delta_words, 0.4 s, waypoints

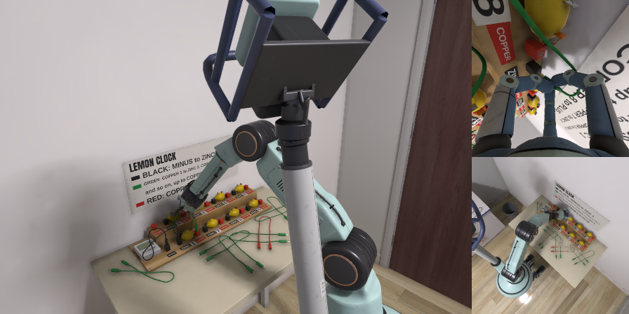R -224 593 1077, -24 56 80, -11 -83 55, 2, tips 0 -4 125, 11 4 133, -11 5 133. Base. Camera 697, -1 34 94, 100 4 0

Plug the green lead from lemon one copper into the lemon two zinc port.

R down 6 near 1 tipaway 0 close 2t500500502i486494489m514493489
